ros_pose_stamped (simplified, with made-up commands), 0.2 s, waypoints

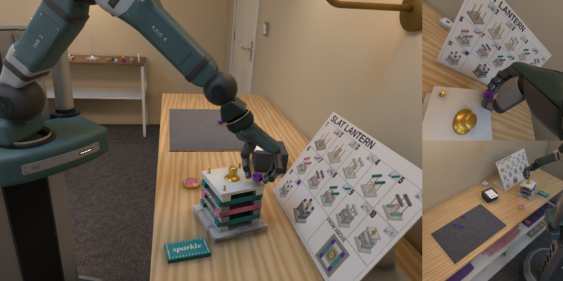R 569 318 155, -4 -2 -100, 86 50 -4, 27, tips 15 24 124, 22 68 125, 4 65 125. Base. Camera 918 -321 545, -57 72 -39, 77 63 5
pose: {position: {x: 0.5692, y: 0.3180, z: 0.1552}, orientation: {x: -0.499, y: -0.867, z: 0.017, w: 0.012}}
gripper: {position: 0.0272}
thumb: {thumb_x: 0.0153, thumb_y: 0.0240, thumb_z: 0.1243}
index: {index_x: 0.0215, index_y: 0.0676, index_z: 0.1252}
middle: {middle_x: 0.0035, middle_y: 0.0648, middle_z: 0.1253}
base: {forward: 0.0000, left: 0.0000, turn_left: 0.000}

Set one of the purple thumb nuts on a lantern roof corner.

pose: {position: {x: 0.5691, y: 0.3181, z: 0.1551}, orientation: {x: -0.499, y: -0.866, z: 0.017, w: 0.012}}
gripper: {position: 0.0368}
thumb: {thumb_x: 0.0154, thumb_y: 0.0202, thumb_z: 0.1243}
index: {index_x: 0.0215, index_y: 0.0727, index_z: 0.1251}
middle: {middle_x: 0.0035, middle_y: 0.0733, middle_z: 0.1252}
base: {forward: 0.0004, left: 0.0000, turn_left: 0.000}
